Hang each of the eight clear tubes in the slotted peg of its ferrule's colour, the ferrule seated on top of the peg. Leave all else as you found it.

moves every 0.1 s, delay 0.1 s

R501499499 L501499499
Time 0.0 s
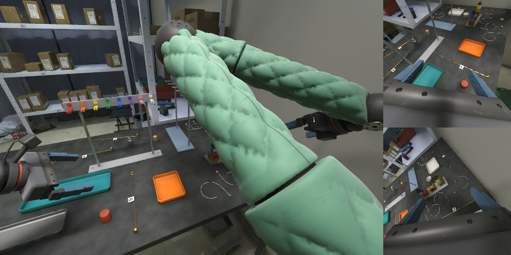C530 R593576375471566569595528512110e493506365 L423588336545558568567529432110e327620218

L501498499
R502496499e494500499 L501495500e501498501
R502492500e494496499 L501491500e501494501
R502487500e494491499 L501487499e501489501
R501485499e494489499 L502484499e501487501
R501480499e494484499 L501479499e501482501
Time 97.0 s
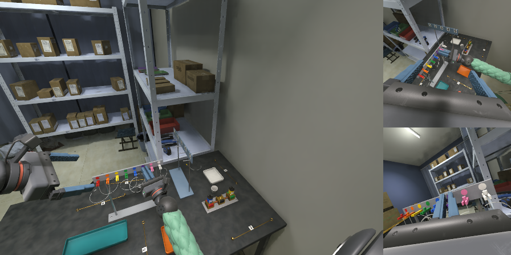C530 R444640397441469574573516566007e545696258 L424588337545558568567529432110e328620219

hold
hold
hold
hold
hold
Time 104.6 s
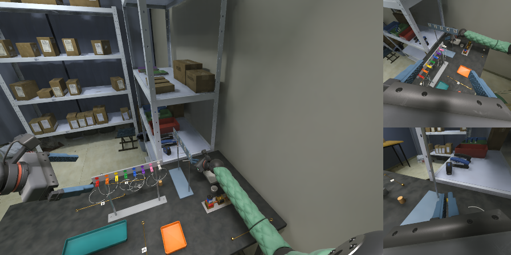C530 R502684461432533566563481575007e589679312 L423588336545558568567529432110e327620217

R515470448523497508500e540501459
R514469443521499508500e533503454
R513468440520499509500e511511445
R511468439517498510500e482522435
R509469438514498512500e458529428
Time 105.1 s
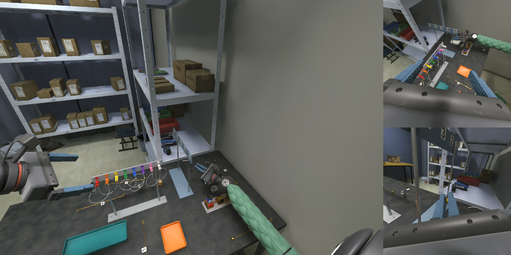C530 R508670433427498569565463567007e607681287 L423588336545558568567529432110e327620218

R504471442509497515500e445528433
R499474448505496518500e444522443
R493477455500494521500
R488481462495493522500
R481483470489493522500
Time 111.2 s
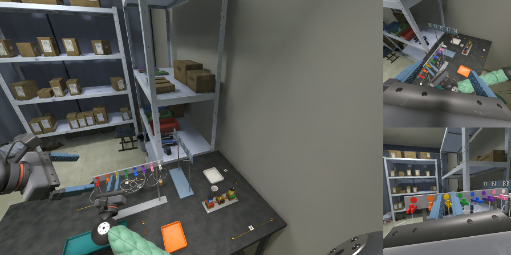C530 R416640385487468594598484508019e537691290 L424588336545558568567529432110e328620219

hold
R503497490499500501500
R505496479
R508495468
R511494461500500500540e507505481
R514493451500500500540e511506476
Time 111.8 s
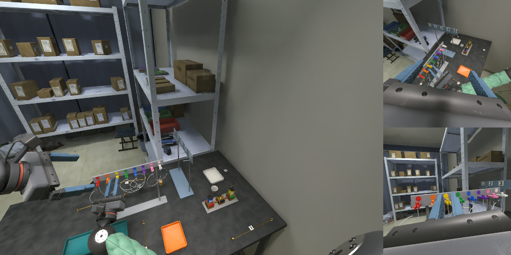C530 R418639376487469594598484509019e539692285 L424588336545558568567529432110e328620219

R516491444501500500540e513506471
R515491449501500500540e510505472
R512492459501500500540e507503479
R508494474501501500534e502502488
R505496484e500501494
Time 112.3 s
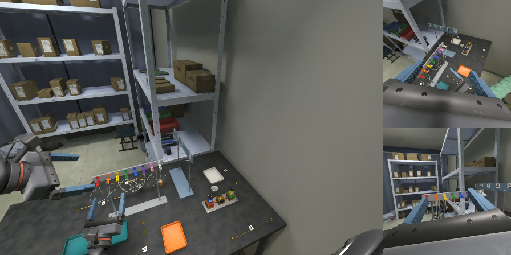C530 R424636352487469594598484509107e546695272 L424588337545558568567529432110e328620220

R503498493
R502498497
hold
R502498499
hold
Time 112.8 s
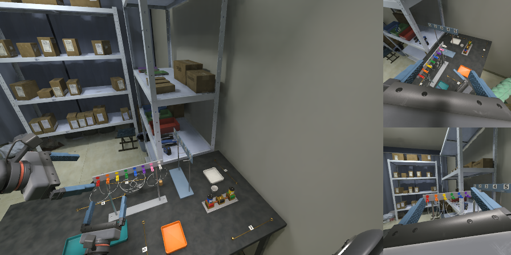C530 R424635349487469594598484508110e547696269 L424588337545558568567529432110e328620220

hold
hold
hold
hold
hold
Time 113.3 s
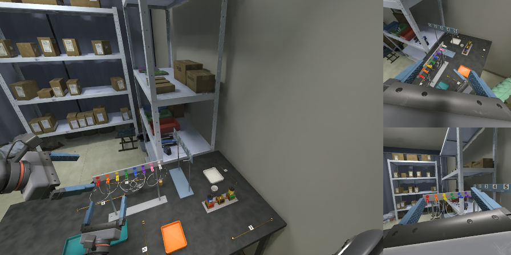C530 R424635349487469594598484508110e547696269 L424588337545558568567529432110e328620220

done
